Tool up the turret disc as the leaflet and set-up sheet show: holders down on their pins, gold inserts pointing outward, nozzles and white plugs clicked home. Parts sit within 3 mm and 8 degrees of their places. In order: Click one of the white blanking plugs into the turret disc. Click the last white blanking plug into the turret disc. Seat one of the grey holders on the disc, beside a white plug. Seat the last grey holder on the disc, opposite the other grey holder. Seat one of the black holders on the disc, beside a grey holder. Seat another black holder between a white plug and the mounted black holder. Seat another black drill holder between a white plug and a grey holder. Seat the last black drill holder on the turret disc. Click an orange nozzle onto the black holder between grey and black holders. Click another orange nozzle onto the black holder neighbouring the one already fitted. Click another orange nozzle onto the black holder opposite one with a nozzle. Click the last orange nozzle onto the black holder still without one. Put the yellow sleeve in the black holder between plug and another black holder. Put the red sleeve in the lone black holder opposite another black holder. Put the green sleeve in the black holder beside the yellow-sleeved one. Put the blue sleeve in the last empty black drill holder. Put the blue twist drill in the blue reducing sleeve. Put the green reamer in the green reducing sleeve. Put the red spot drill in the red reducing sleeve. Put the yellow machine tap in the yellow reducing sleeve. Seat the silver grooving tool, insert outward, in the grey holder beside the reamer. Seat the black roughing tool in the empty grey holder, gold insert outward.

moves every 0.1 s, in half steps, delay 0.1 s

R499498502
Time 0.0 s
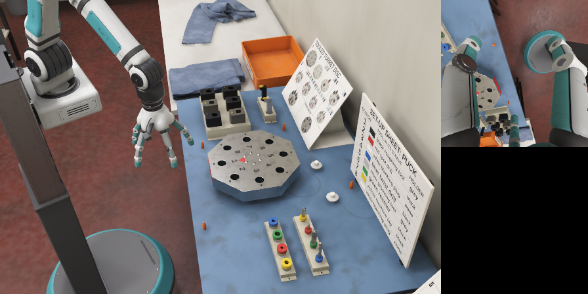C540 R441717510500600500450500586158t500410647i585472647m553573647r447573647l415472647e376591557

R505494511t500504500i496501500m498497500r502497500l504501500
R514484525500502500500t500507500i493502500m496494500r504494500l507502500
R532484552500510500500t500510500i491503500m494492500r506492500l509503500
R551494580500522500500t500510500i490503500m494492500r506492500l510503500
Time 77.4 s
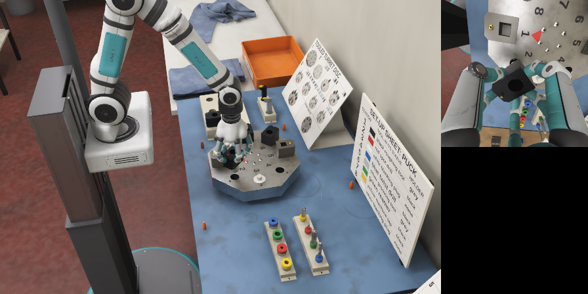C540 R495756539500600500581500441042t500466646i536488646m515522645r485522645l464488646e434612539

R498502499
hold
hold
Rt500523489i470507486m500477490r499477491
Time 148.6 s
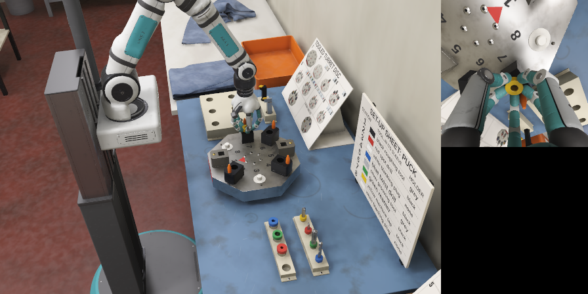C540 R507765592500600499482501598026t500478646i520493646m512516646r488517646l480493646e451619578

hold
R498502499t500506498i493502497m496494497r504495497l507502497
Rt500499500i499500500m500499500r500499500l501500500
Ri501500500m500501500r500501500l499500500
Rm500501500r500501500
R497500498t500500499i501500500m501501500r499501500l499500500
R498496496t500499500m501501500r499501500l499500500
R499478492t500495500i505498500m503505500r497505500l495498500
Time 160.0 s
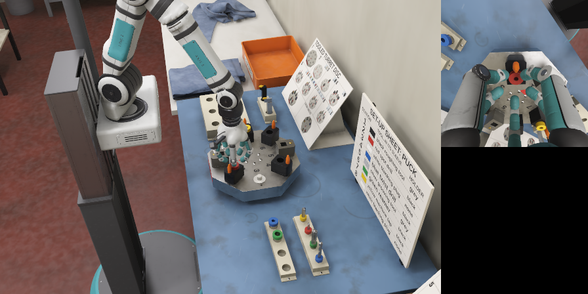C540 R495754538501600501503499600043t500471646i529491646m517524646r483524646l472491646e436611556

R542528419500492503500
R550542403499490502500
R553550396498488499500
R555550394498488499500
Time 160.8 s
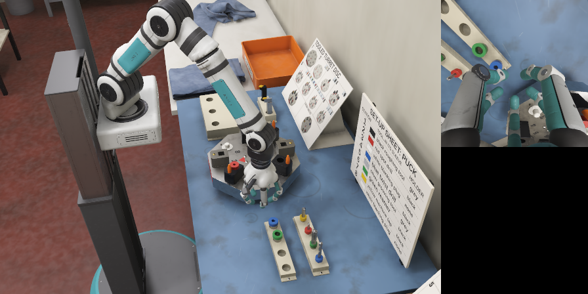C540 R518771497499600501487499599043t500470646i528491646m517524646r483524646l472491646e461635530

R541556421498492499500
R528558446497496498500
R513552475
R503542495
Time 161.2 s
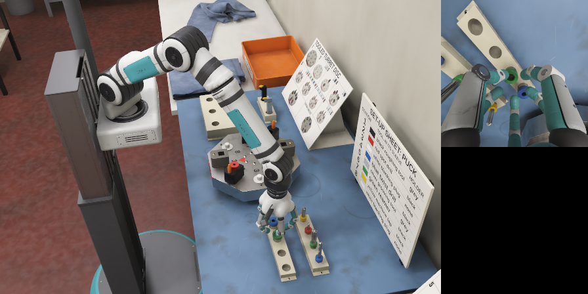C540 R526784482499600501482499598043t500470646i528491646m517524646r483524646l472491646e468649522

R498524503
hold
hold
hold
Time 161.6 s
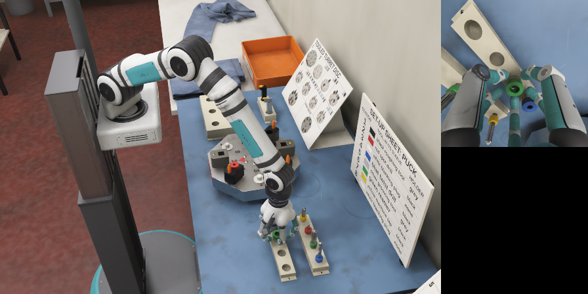C540 R526788482500600500482500598043t500470646i528491646m517524646r483524646l472491646e469651521

R499498502
hold
hold
R498496503
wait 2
R499498502
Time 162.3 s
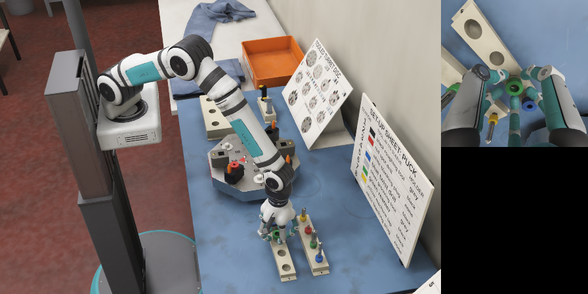C540 R526788482500600500482500598042t500471646i528491646m517524646r483523646l472491646e469650521

Rt500501500i499500500m499499500r500499500l501500500
R499498502t500504500i496501500m498496500r502496500l504501500
hold
R499496502t500504500i496501500m497496500r503496500l504501500
Rt500504500i496502500m497496500r503496500l505501500
R499498502t500504500i496502500l504501500
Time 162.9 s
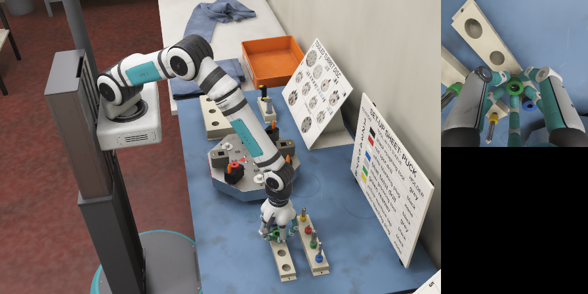C540 R526788482500600500482500598032t500475646i524492646m514519646r486519646l476492647e469650522

Rt500504500i496502500m497496500r503496500l505502500
Rt500500501i496501500m499500500r501500500l505502500
Rt500499500i501500500l502501500
Rt500504498i494502497m496494497r504495497l505502497
Rt500509496i489504494m492489494r507490494l511504494
Rt500510496i486504494m491488493r508488493l513504493
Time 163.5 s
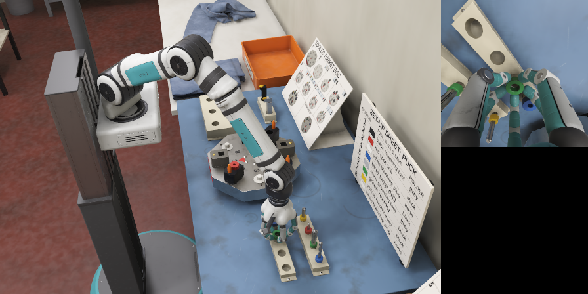C540 R526788482500600500482500598027t500478646i522493646m513518647r488517646l480493647e469651522

Rt500509496i487504494
Rl513504493
R499494502i487504493r509489493
R499478502t500509495m492488492
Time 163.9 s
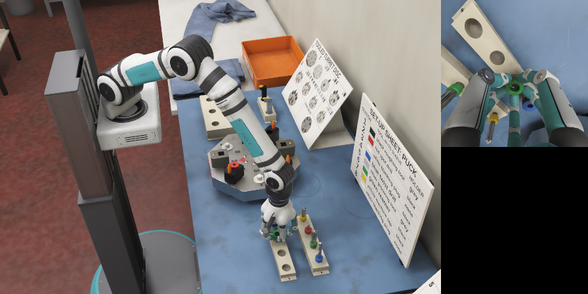C540 R526788482500600500482500598026t500478646i521494646m512517647r488517646l480493646e469650522

R498458503i486504493l513505493
R496436517500498500500t500510495m491488492
R493422534r509488492l514505492
R483422563500494500500
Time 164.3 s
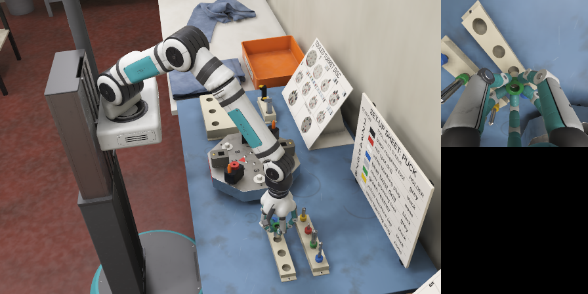C540 R526776486500600500482500598026t500479646i521494646m512517646r488517646l480493646e465642526

R473434588500490500500
R468450602500488500500
R468464605502486501500
R474472611502486501500
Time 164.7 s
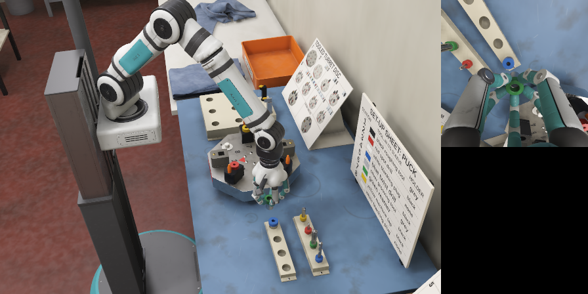C540 R520765506500600499473501596026t500478646i521494646m512517646r488516646l481493646e458628538

R480476620502484501500
R486478625502484501500
R491478625502484501500
R501478625502484501500
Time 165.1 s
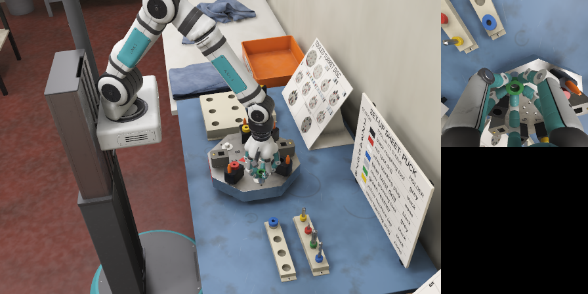C540 R516760532500600499462501592026t500479646i521494646m512517646r488516646l481493646e453620552

R508480625502482501500i485503492m491487492r509489493
R517480622501482498500
R523480621503484500500
R532480615503486500500
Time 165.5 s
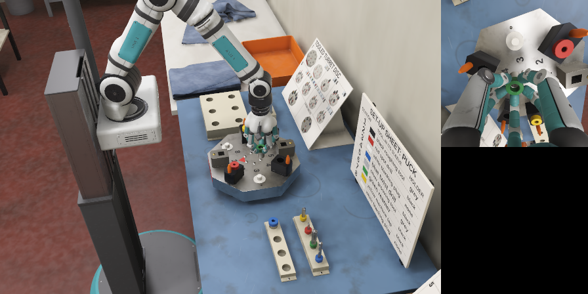C540 R519756559500600499451501587026t500478646i521493646m513517646r488517646l481494646e451618563

R536486608502488501500
R537490601502490501500
R535496593
R523504568501496498500
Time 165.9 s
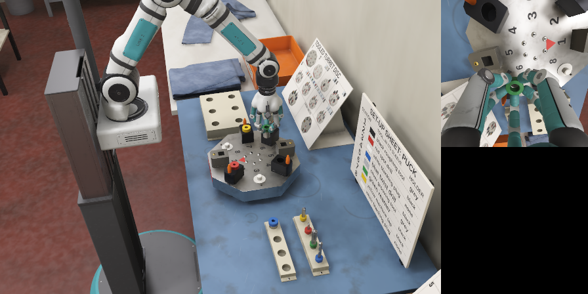C540 R527754582499600499445500583026t500478646i521493646m513517646r488517646l481494646e455620572

R512510542
R502508518
hold
hold
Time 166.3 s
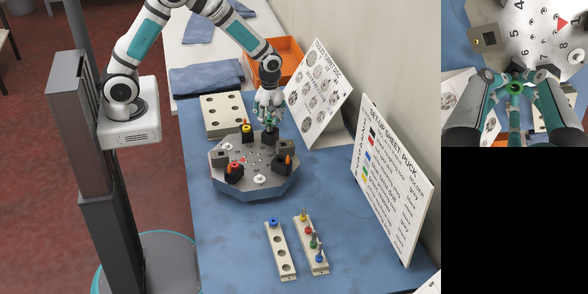C540 R528756588500600499444500583026t500478646i521493646m513517646r488517646l481494646e457622575

R500498497
hold
R500502497502500501500
R499504494
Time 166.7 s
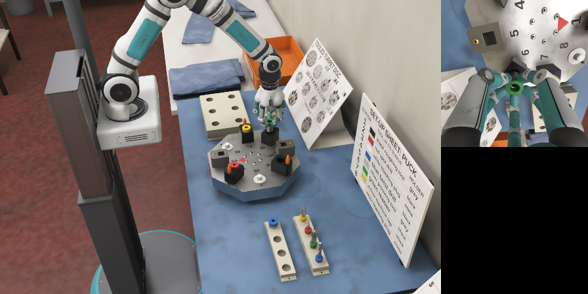C540 R529756588500600500444500583026t500478646i521493646m513517646r488517646l481494646e457622575

R499508494
R498508496
R497508498
R498508499i485504492m491488492l513504493
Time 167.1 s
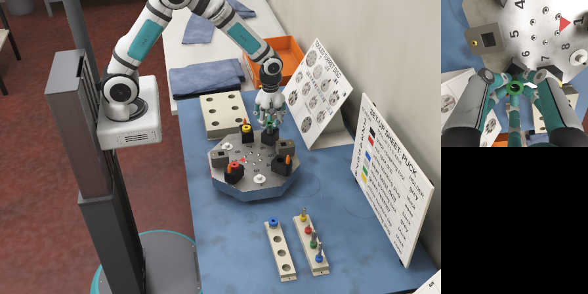C540 R529759587500600500444499583026t500478646i521493646m513517646r488517646l481494646e458623575

R498510499
R498510499
R497510498
R497508498
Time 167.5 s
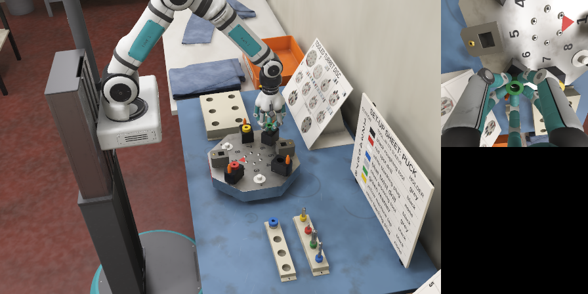C540 R529761587499600500444499583026t500478646i521493646m513517646r488517646l480493646e460624575

R498508499
R500508497
R500510497
R497510498
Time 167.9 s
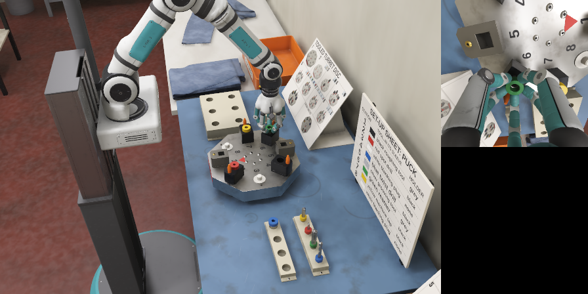C540 R529764587499600500444499583026t500478646i521493646m513517646r488517646l481493646e461626575

R497508498
R498508499
hold
hold
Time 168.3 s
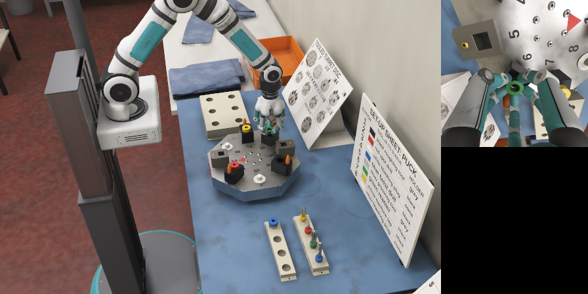C540 R529765587500600500444500583026t500479646i521493646m513517646r488517646l481493646e462626575

R500502497t500508496i488503494m493491494r507491495l510503495
Rt500503499i496501499m498497499r502497499l503501499
Rt500499500i500499500m501500500r499500500l499500500
Ri501500500
R498500499t500499500m500501500r500501500l499500500
R498498496t500499500i501499500m500501500r499501500
R495484489t500497500i503499500m502502500r498502500l497499500
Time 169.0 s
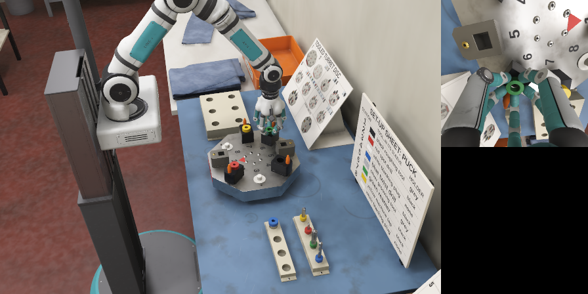C540 R529765587499600500444500583030t500477646i523493646m514519647r487518647l479493646e462626575

R490468476t500494500i506498500m504505500r496506500l493497500
R478466448500502500500i505498500r496506499l492497500
R466476423i503499500l495498500
R460490411500504500500r499502500
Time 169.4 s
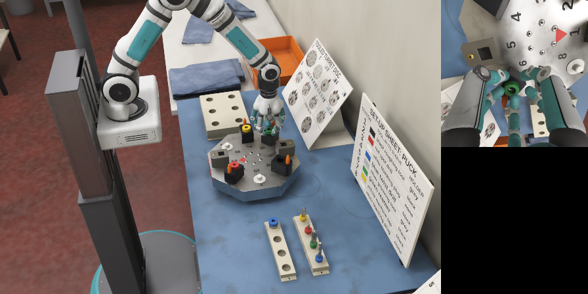C540 R525760577500600500444500583042t500471646i528491646m517523647r483524646l472491646e456622570

R459502408500504500500r500500501
R462512398500504500500
R465518385500506500500
R474520377497506500500
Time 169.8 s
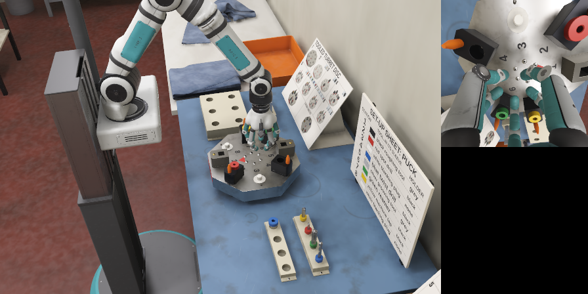C540 R517762555500600501447499585043t500471646i528491646m518524647r483524647l472491646e454620561

R482522375497506500500
R492522375498506499500
R502524375498506499500
R512526379497506500500
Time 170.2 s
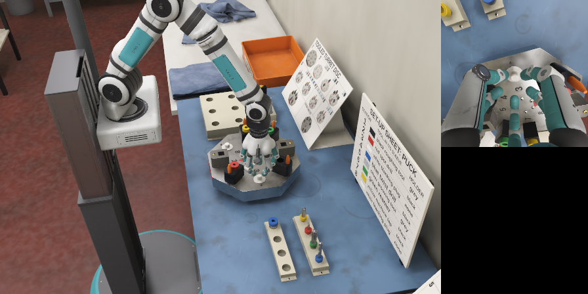C540 R516767528500600501451499587043t500471646i528491646m518524647r483524647l472491646e457624548

R520528384499506502500
R527534395498504499500
R529542406498504499500
R523554421
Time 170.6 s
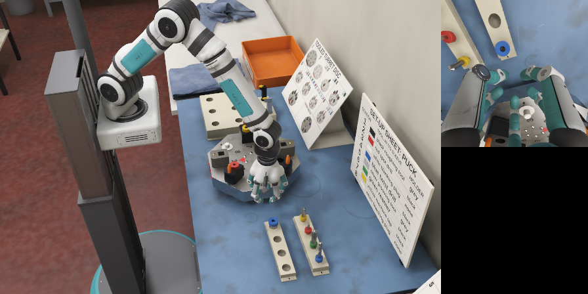C540 R521775505500600501455499589043t500471646i528491646m518524647r483524647l472491646e463634535

R516564435498502499500
R509558460498502499500
R503544482
R498522496
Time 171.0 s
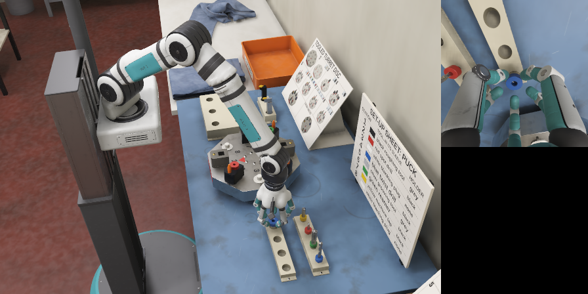C540 R524787495499600501456499590043t500471646i528491646m518524647r483524647l472491646e469645528

R496506502
R498498503
hold
Rt500501500i499500500m499499500r501498500l501501500
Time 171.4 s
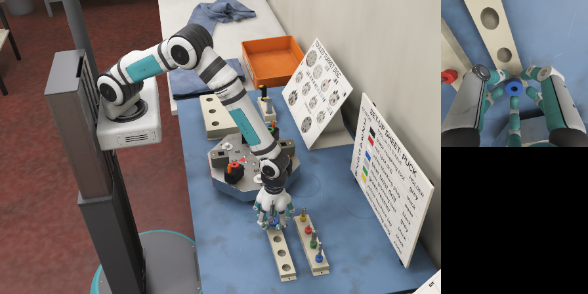C540 R524788495500600500456500590043t500471646i528491646m518524647r483524647l472491646e469646528

R499498504t500504500i496501500m497496500r503495500l504502500
hold
Rt500504500i496501500m497496500r503495500l504501500
Rt500504500i495501500m497496500r504495500l504501500
Rt500504500i496501500m497496500r504495500l504501500
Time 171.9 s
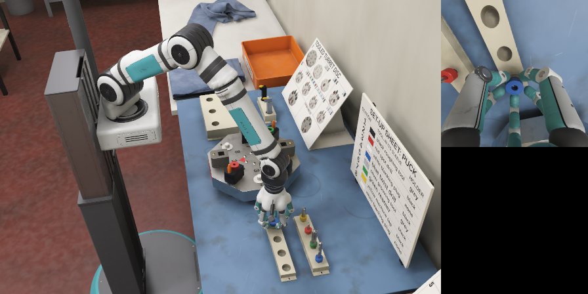C540 R524788496500600500456500590033t500475646i524492646m515520647r486519647l476492646e469646528

Rt500504500i495502500m497496500r504495500l504501500
R499498502t500499500i499500500r501499499l505501500
Rm500500499l502501500
Rt500505497i493502496m495494496r506492495l505502497
Rt500510496i487505494m492489493r509487493l511504494
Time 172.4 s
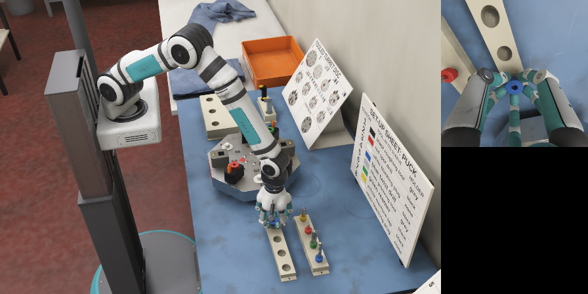C540 R524788496500600500456500590030t500476647i522492647m513518647r487518647l479493647e470646528

Rt500513494i483506491m489486491r512484490l515505491
Rt500512495r511485491
Rt500511495i485505492
Rl514504493
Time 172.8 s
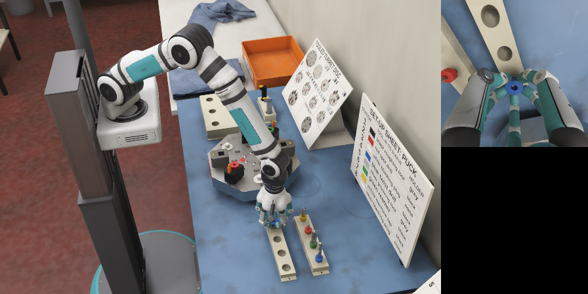C540 R524788496500600500456500590026t500478646i521493646m512516646r488516647l480493646e470646528

Rm491487492
R497496500
hold
R497496500
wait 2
R497478500
R498454503
R496428509
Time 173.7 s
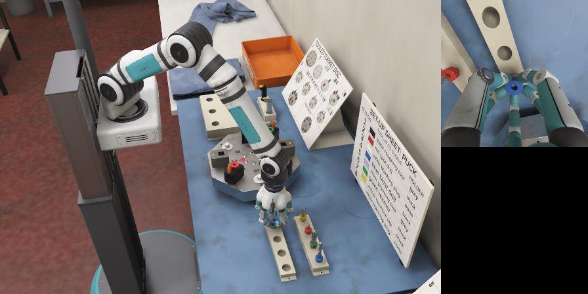C540 R524784496500600500456500590026t500478646i521493646m512516646r488516647l480493646e468642529

R492414521500502500500
R486418541500504500500
R475432563500506500500
R473448581500508500500
